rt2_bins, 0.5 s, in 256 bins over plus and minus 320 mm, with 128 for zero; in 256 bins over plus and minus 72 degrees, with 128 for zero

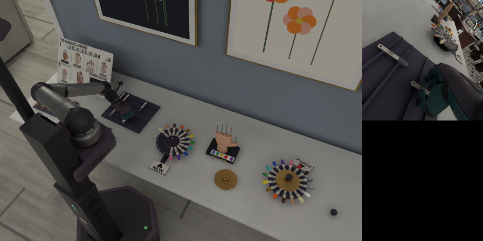R 427 141 13, 0 0 -100, 7 -100 0, 1, tips 18 34 106, 19 56 108, 7 44 71, -10 40 63, -21 40 58. Base. Camera -384 -880 1501, 50 39 -78, 57 -82 -4

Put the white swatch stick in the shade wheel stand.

0 128 128 134 128 128 128 255 128 128 128 128 128 128 128 128 126 128 128 127 128 128 127 128 128 128
